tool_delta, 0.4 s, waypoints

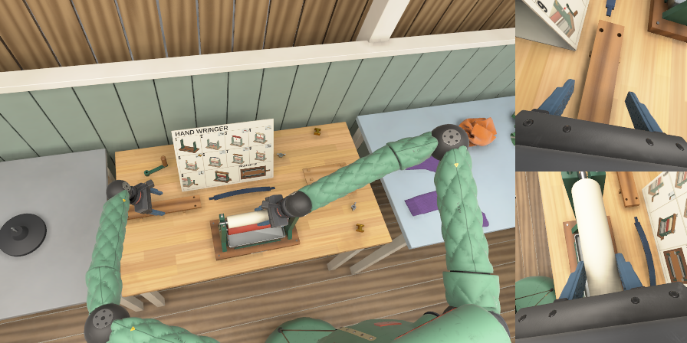R 130 1251 454, -55 84 6, -21 -21 95, 45. L -269 1396 551, 58 80 13, 21 0 -98, 82. Base. Camera 1462, 9 89 46, 100 -10 0

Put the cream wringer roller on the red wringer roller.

R482493526500500501485 L500500500500500500500 B500500500
